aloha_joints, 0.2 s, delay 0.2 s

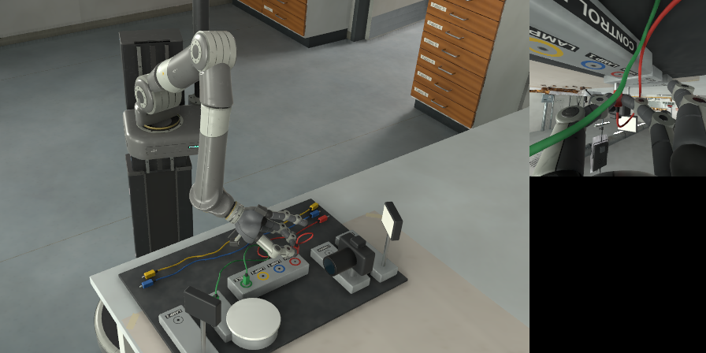R joints -26 46 -14 128 -34 -74 -56, 545 305 102, 37 79 -50, -91 42 0, 8, tips 0 -15 175, 30 92 177, 0 16 178, -30 92 177. Torso joints 890. Base. Camera 1839 -154 1285, -79 23 -57, 25 97 4
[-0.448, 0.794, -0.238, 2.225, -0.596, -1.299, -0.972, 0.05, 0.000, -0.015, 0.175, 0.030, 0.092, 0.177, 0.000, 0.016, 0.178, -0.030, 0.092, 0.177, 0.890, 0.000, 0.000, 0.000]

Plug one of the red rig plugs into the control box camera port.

[-0.437, 0.807, -0.231, 2.218, -0.613, -1.300, -0.948, 0.00, 0.000, 0.002, 0.168, 0.030, 0.094, 0.177, 0.000, -0.011, 0.165, -0.030, 0.094, 0.177, 0.890, 0.000, 0.000, 0.000]
